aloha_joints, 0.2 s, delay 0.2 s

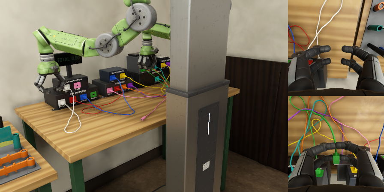R joints -3 -45 85 58 42 -121 -46, 403 -180 158, 0 0 -100, -2 100 0, 0, tips 17 -5 129, 18 4 128, -18 14 129, -18 -14 129. L joints 34 -19 60 61 46 -128 -78, 403 414 145, 0 0 -100, -1 100 0, 25, tips 19 20 131, 18 -20 131, -18 -20 130, -18 20 131. Torso joints 842. Base. Camera -723 804 477, 73 -61 -31, -65 -76 -2
[0.597, -0.334, 1.051, 1.069, 0.805, -2.237, -1.354, 0.19, 0.019, 0.020, 0.131, 0.018, -0.020, 0.131, -0.018, -0.020, 0.130, -0.018, 0.020, 0.131, -0.058, -0.793, 1.483, 1.018, 0.726, -2.115, -0.807, 0.00, 0.017, -0.005, 0.129, 0.018, 0.004, 0.128, -0.018, 0.014, 0.129, -0.018, -0.014, 0.129, 0.842, 0.000, 0.000, 0.000]

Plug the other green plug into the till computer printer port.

[0.597, -0.334, 1.051, 1.069, 0.805, -2.237, -1.354, 0.19, 0.019, 0.020, 0.130, 0.018, -0.020, 0.130, -0.018, -0.020, 0.130, -0.018, 0.020, 0.130, -0.058, -0.793, 1.483, 1.019, 0.725, -2.115, -0.807, 0.00, 0.018, 0.018, 0.107, 0.018, -0.030, 0.093, -0.018, -0.022, 0.094, -0.018, 0.023, 0.094, 0.842, -0.004, 0.015, 0.000]
